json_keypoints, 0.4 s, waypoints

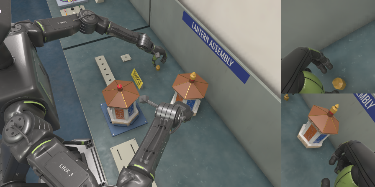R 502 -259 1010, 0 0 -100, 87 50 0, 17, tips 17 24 106, 17 69 108, 6 43 74, -10 40 66, -21 39 59. L 688 221 817, 0 0 -100, -98 -19 0, 44, tips 15 -17 125, 24 -76 125, 6 -76 125, -10 -40 66, -21 -39 59. Base. Camera 218 -588 1731, 24 56 -80, 92 -40 0
{"right": {"points": [501.7, -258.8, 1130.0, 485.6, -268.0, 1010.0, 517.6, -249.6, 1010.0], "thumb": [17.2, 24.4, 106.4], "index": [16.9, 69.3, 108.0], "middle": [6.5, 43.3, 73.9], "ring": [-10.0, 39.9, 65.7], "little": [-21.2, 38.7, 59.4]}, "left": {"points": [687.7, 220.8, 937.2, 656.5, 214.6, 817.1, 719.3, 226.7, 817.2], "thumb": [14.6, -17.2, 124.6], "index": [24.1, -76.4, 125.2], "middle": [6.0, -76.0, 125.2], "ring": [-9.7, -40.3, 66.2], "little": [-21.1, -39.5, 59.1]}, "base": [0.0, 0.0, 0.000]}

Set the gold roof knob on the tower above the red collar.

{"right": {"points": [501.8, -258.9, 1129.9, 485.6, -268.1, 1009.9, 517.7, -249.6, 1009.9], "thumb": [16.5, 23.6, 106.5], "index": [16.9, 69.5, 108.0], "middle": [6.5, 43.3, 74.0], "ring": [-10.0, 40.0, 65.3], "little": [-20.9, 38.7, 59.4]}, "left": {"points": [686.3, 222.4, 895.0, 655.2, 216.2, 775.0, 717.8, 228.3, 775.1], "thumb": [14.6, -17.3, 124.6], "ring": [-9.8, -40.0, 65.8], "little": [-21.5, -39.7, 59.1]}, "base": [0.1, 0.0, 0.000]}
